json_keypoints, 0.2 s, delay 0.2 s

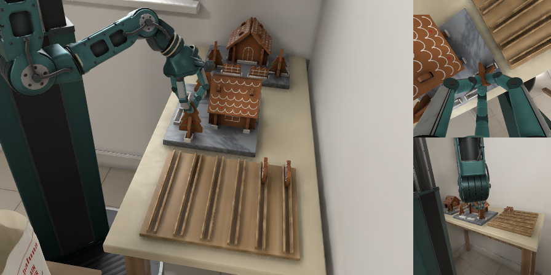R 119 332 108, 22 12 -97, -22 -96 -17, 4, tips 0 -8 149, 13 8 152, -6 4 150. Base. Camera 823 -107 658, -64 45 -62, 54 84 5
{"arm": {"points": [93.5, 317.7, 224.2, 121.9, 343.4, 109.9, 116.8, 320.8, 106.0], "thumb": [0.0, -7.7, 149.4], "index": [13.1, 7.6, 151.8], "middle": [-6.3, 3.7, 150.1]}, "base": [0.0, 0.0, 0.000]}

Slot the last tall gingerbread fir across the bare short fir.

{"arm": {"points": [93.4, 317.4, 214.0, 121.6, 341.5, 99.5, 117.2, 322.3, 96.1], "thumb": [0.0, 1.9, 143.9], "index": [-6.8, -3.9, 139.0], "middle": [10.0, -6.0, 138.4]}, "base": [-0.2, 0.0, 0.000]}
